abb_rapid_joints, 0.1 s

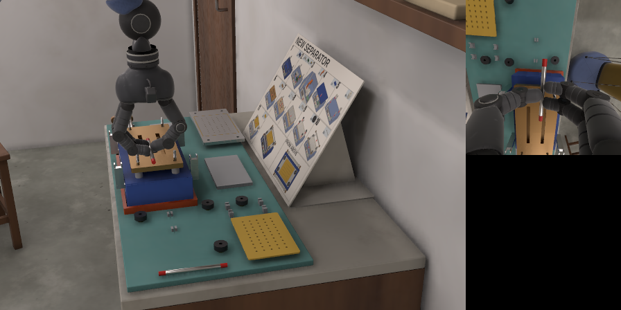R joints 131 30 -115 123 -69 28 -3, 612 -98 138, 0 0 -100, -100 -4 1, 0, tips 0 -13 158, 15 10 160, -15 9 160. Torso joints 526. Base. Camera 577 -1286 650, 15 90 -41, 98 -18 -2
MoveAbsJ [130.6,30.4,-114.6,122.9,-69.4,27.6,-2.6], vmax, fine, tool0;
g_MoveTo 0.3;
Set_thumb [0.0,-13.3,158.2];
Set_index [15.2,9.7,159.5];
Set_middle [-15.2,9.4,159.9];
Set_torso [525.7];
Set_base [0.0,0.0,0.0];

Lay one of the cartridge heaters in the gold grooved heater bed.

MoveAbsJ [128.8,25.5,-112.8,119.7,-68.4,27.6,0.0], vmax, fine, tool0;
g_MoveTo 0.4;
Set_thumb [0.0,-10.4,156.4];
Set_index [15.2,6.9,157.9];
Set_middle [-15.2,7.4,158.7];
